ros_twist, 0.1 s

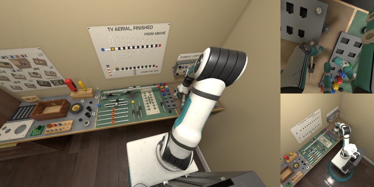R 448 -298 88, -2 -1 -100, 65 76 -1, 35, tips 0 -26 147, 112 -36 130, 15 21 147, -15 21 147, -110 -36 132. Base. Camera 17 168 758, 63 -15 -77, -23 -97 0

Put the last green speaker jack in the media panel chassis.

twist: {linear: {x: 0.121, y: 0.184, z: -0.039}, angular: {x: 0.01, y: -0.05, z: 1.19}}
gripper: {position: 0.035}
thumb: {thumb_x: 0.000, thumb_y: 0.000, thumb_z: 0.000}
index: {index_x: 0.000, index_y: 0.000, index_z: 0.000}
middle: {middle_x: 0.000, middle_y: 0.000, middle_z: 0.000}
ring: {ring_x: 0.000, ring_y: 0.000, ring_z: 0.000}
little: {little_x: 0.000, little_y: 0.000, little_z: 0.000}
cmd_vel: {linear: {x: 0.000, y: 0.000}, angular: {z: 0.00}}
